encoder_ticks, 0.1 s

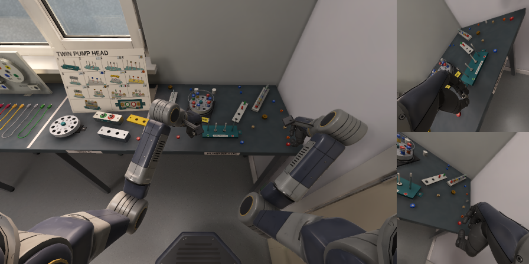R joints -12 29 44 112 -8 -97 -23, 466 -349 132, 0 0 -100, 96 -27 0, 6, tips 17 31 106, 18 62 108, 7 43 74, -9 41 67, -21 39 59. L joints -6 30 -15 92 15 -85 -9, 525 21 91, -1 1 -100, -83 56 1, 6, tips 15 -35 125, 24 -56 125, 7 -56 125, -10 -41 61, -21 -40 55. Torso joints 581. Base. Head 0 52. Camera 109 0 635, 61 0 -79, 0 -100 0
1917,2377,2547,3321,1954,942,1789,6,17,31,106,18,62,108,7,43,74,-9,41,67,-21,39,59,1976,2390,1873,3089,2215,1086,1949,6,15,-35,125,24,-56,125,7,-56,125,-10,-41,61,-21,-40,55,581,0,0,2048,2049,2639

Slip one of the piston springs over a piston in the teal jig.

1917,2377,2547,3321,1954,942,1789,7,18,31,106,18,62,108,7,44,74,-9,41,67,-21,39,59,1902,2445,1856,3020,2164,1111,2058,0,15,-40,123,24,-53,125,7,-54,124,-10,-40,61,-21,-40,55,581,0,0,2048,2049,2639
